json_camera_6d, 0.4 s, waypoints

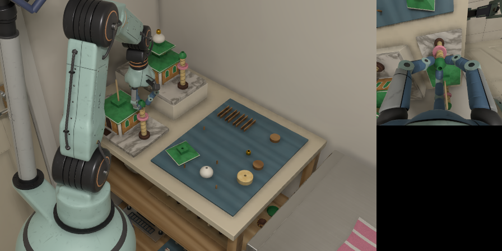R -154 -78 1581, 0 74 68, -99 11 -12, 24, tips 0 -19 146, 18 11 146, -17 10 146. Base. Camera 1180, 0 -74 -67
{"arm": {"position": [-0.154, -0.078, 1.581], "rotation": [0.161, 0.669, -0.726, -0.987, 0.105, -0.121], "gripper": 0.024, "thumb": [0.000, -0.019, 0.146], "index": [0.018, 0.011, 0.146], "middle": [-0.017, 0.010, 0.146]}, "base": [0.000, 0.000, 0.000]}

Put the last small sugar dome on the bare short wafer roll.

{"arm": {"position": [-0.155, -0.069, 1.589], "rotation": [0.160, 0.670, -0.725, -0.987, 0.106, -0.120], "gripper": 0.009, "thumb": [0.000, -0.016, 0.145], "index": [0.015, 0.008, 0.145], "middle": [-0.014, 0.008, 0.145]}, "base": [0.000, 0.000, 0.000]}
